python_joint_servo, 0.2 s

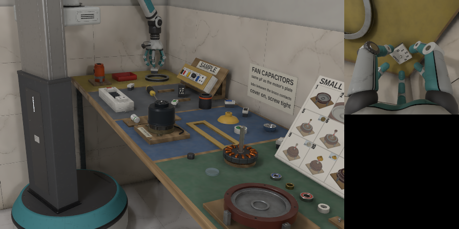R joints -5 70 74 0 36 -33, 676 59 59, 0 0 -100, 79 62 0, 66, tips 0 -41 147, 39 -12 147, 24 33 147, -24 33 147, -39 -12 147. Torso joints 860. Base. Camera -968 -1680 544, 68 66 -32, 70 -72 2
arm.servo_j([-0.095, 1.216, 1.288, -0.006, 0.636, -0.568])
arm.gripper.move(0.066)
arm.move_thumb(0.000, -0.041, 0.147)
arm.move_index(0.039, -0.012, 0.147)
arm.move_middle(0.024, 0.033, 0.147)
arm.move_ring(-0.024, 0.033, 0.147)
arm.move_little(-0.039, -0.012, 0.147)
torso.move(0.860)
base.move(0.000, 0.000, 0.000)

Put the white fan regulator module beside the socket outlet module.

arm.servo_j([-0.096, 1.238, 1.271, -0.006, 0.629, -0.567])
arm.move_thumb(0.000, -0.040, 0.146)
arm.move_index(0.039, -0.013, 0.147)
arm.move_ring(-0.023, 0.033, 0.147)
arm.move_little(-0.039, -0.013, 0.147)
